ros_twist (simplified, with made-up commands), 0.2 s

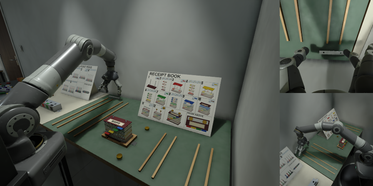R 761 -131 74, 0 2 -100, 45 89 2, 109, tips 0 -67 176, 30 123 159, 0 65 178, -30 122 159. Base. Camera -286 -436 449, 93 7 -35, 7 -100 -3

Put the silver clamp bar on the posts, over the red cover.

twist: {linear: {x: 0.161, y: 0.047, z: -0.055}, angular: {x: 0.00, y: 0.00, z: 0.00}}
gripper: {position: 0.109}
thumb: {thumb_x: 0.000, thumb_y: 0.000, thumb_z: 0.000}
index: {index_x: 0.000, index_y: 0.000, index_z: 0.000}
middle: {middle_x: 0.000, middle_y: 0.000, middle_z: 0.000}
ring: {ring_x: 0.000, ring_y: 0.000, ring_z: 0.000}
cmd_vel: {linear: {x: 0.000, y: 0.000}, angular: {z: 0.00}}
